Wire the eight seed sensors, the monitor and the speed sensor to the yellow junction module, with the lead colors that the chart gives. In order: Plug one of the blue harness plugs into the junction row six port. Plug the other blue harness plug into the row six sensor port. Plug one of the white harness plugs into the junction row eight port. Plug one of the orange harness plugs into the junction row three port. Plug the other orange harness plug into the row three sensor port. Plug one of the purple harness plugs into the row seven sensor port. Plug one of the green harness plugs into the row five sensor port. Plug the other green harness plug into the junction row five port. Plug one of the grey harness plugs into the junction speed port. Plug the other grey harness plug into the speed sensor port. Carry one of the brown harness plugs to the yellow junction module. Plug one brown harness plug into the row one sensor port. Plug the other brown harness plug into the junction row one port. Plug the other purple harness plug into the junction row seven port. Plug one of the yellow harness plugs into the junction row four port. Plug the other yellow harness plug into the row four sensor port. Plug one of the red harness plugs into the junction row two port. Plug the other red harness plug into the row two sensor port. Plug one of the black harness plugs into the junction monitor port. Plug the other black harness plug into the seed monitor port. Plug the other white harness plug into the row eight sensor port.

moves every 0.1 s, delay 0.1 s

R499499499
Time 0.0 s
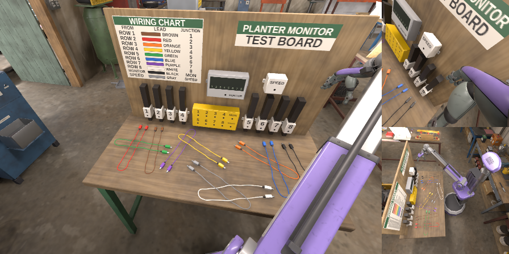C542 R651592406500600500481500598093t515490622i521603619m504605623r487605619l472601598e643553363

Rm500499500
Ri498500500m500485501r500493502l500498501
Ri496500500m500461494r500464501l501481507
Ri495500500m501442477r501442485l504457503
Rm502449466r503439464l509440482
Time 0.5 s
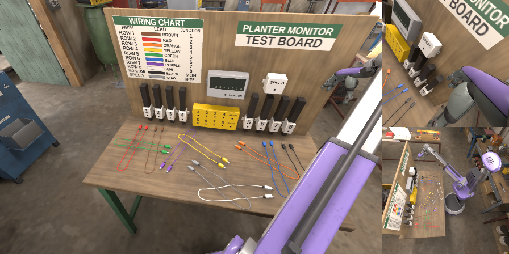C542 R651592406500600500481500598086t515490622i518603619m504578622r487583623l472591603e643553363

Rm502470470r504461462l509451468
Ri499500500r503484472l507474470
Rm501497493r501497489l503492483
Rm500499498r500499495l502498496
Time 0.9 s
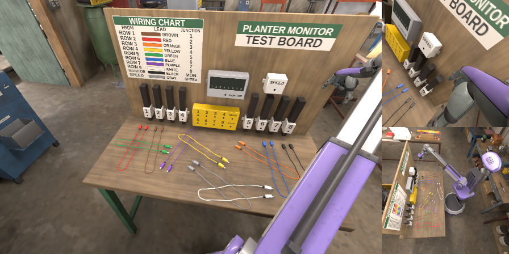C542 R651592406500600500481500598065t515490622i516603619m506537588r491532581l481533573e643553363

R500497500r500499497l501500498
R500490500e501491501
R499482500e500482500
R499475499e499476500
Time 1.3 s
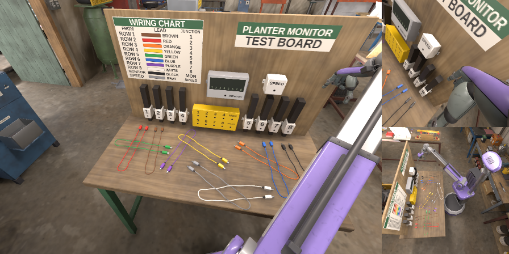C542 R651592406500600500481500598065t515490622i516603619m506536587r491532579l482532571e643553363

R499473499e500474500
R499473499e501474499
R499475499e500476500
R499477499e500478500
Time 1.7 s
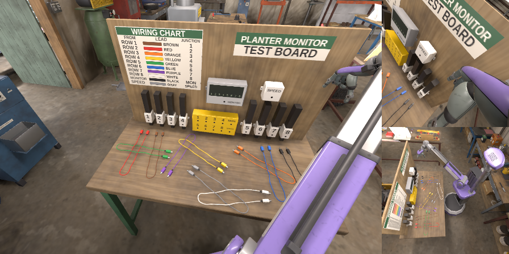C542 R651591406500600500481500598065t515490622i516603619m506536587r491532579l482532571e643553363

R499481500e500482501
R499490500
hold
R500499499
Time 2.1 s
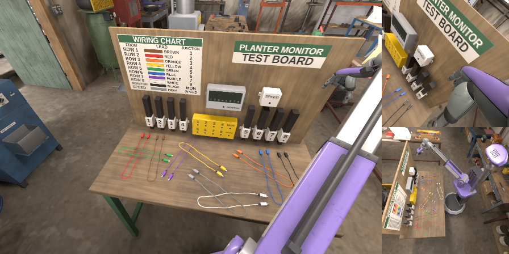C542 R651592406500600500481500598065t515490622i516603619m506536587r491532579l482532571e643553363

hold
hold
R495508500500505501500
R490520501500512503500
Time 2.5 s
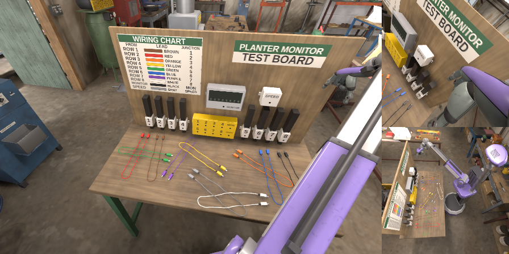C542 R651592406500600500482500598065t515490622i516603619m506536587r491532579l482532571e643552363

R483536502499520506500
R477547502500526508500
R475553502501529509500
R475553501502530509500t500502500i500499500
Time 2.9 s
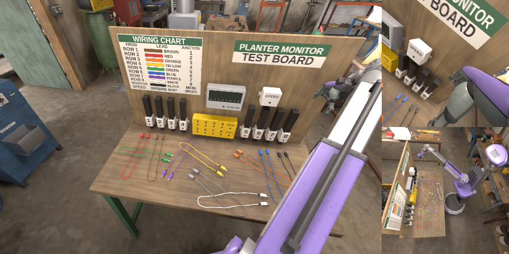C542 R643609407490600501513500599065t515490622i516603619m506536587r491532579l482532571e634565362

R475553501503530509500t500505500i500496501
R475553501503529508500t500509500i500493502
R474554501504530508500t500510500i500491503
R474554501505530507500t500511500
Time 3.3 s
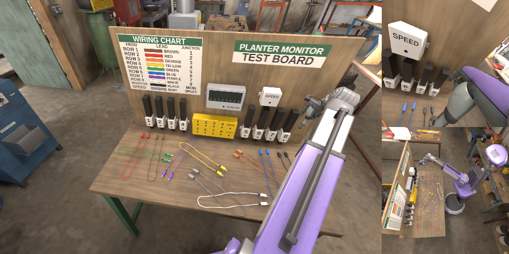C542 R633631408480597511553501585056t515497622i516598620m506536587r491532579l482532571e618587358

R474553501506530506500t500511500i500494501
R474554500507530506500t500511500i499494501
R474554500508530505500t500509500i499492501
R474554501508530505500t500507500i500492501
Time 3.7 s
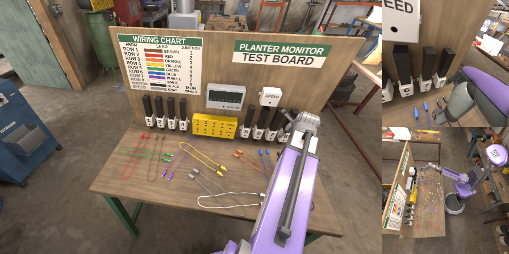C542 R621657409480593532587501550036t515511622i515588622m506536587r491532579l482532571e596613355

R473554501508530504500t500505500i500491501
R473554501508529503500t500504500i500490500
R474554501508527501500t500503500i500489500
R479552501507524501500t500504500i500491500
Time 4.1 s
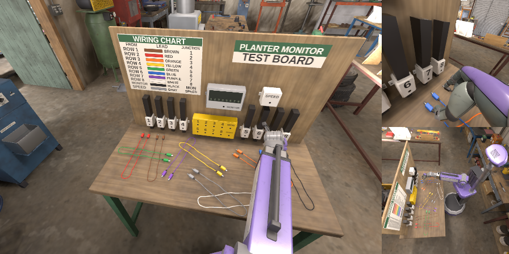C542 R612677411491588547599502516026t515516622i515578623m506536587r491532579l482532571e582629356

R487540501505515501500t500506500i500497500
R496523500502506500500t500499500i500499500
R500510499t501506498i501489498m500499498r500499497l501500499
Rt500500499i500498500m500500499r500500499l501500500
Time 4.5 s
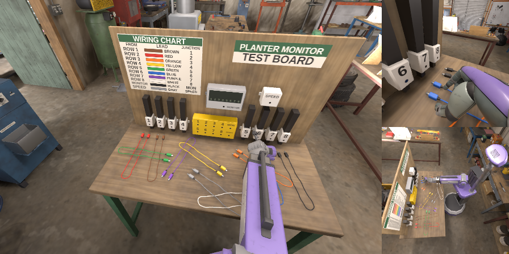C542 R607692411500585553600502498018t515520622i516570623m506536587r491531579l482532571e572645359

Rt500504500m500501500
Rt500509498i500495499m500500499r500500499l501500500
Rt502523493i503478494m500498496r500499496l501499497
Rt500499501i500503500m500500501r500500499l500500501
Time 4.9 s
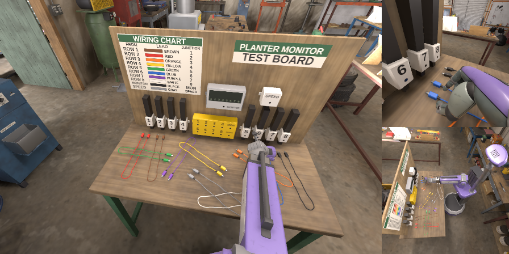C542 R607692411500585553600502498002t516532619i516560621m506536585r491531577l482532569e572645359

Rt499493503
Ri498515503m500501503l500501502
hold
hold
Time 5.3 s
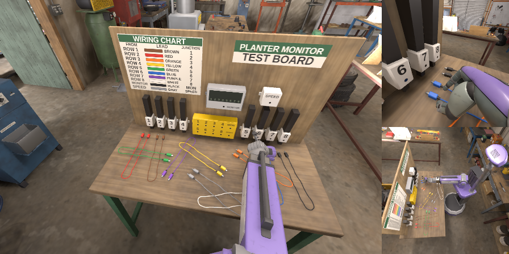C542 R607692411500585553600502498014t515525622i515571623m506536587r491532578l482532570e572645359

hold
R504505508500502500500
R507513517500503500500
R507520519
R505522514500502500500
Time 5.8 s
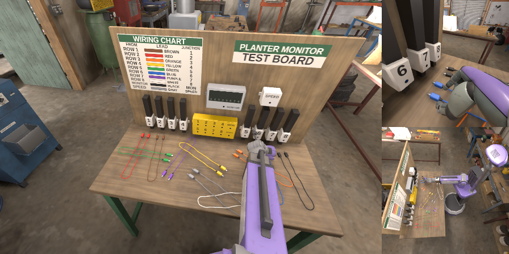C542 R609694415501585553600502496014t515524622i515571623m506536587r491532578l482532570e573647363

R503517508
R501511503t500503500i500497500
R500506500t500506500i500494500
Rt500506500
